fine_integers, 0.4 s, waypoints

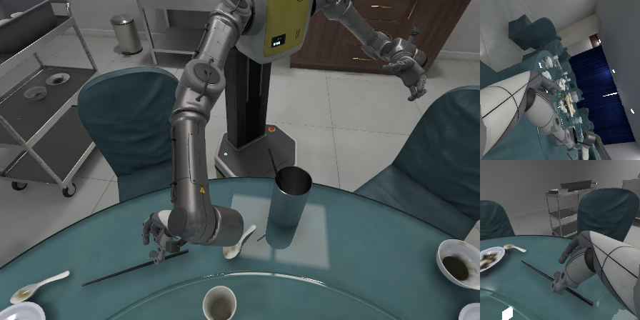R 524 -793 849, -4 -64 -77, -100 3 2, 10, tips 17 32 122, 18 70 123, 7 47 80, -11 44 71. L 578 60 1026, 6 -99 16, -97 -1 26, 104, tips 9 10 133, 25 -112 135, 7 -113 135, -11 -113 131. Camera 844 -750 1451, -53 38 -76, 59 81 -1
52398,-79307,84889,17902,-18254,6261,962,1665,3233,12249,1816,6958,12349,655,4674,7976,-1077,4386,7090,57774,6030,102560,12231,-8831,11178,10370,877,987,13311,2492,-11248,13484,651,-11252,13532,-1136,-11322,13129

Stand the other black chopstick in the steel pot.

52402,-79267,81010,17918,-18251,6274,926,1698,3253,12250,1798,6919,12427,624,4714,7956,-1079,4385,7100,57779,5975,98674,12221,-8831,11186,10370,877,987,13311,2493,-11248,13484,651,-11251,13532,-1136,-11322,13129
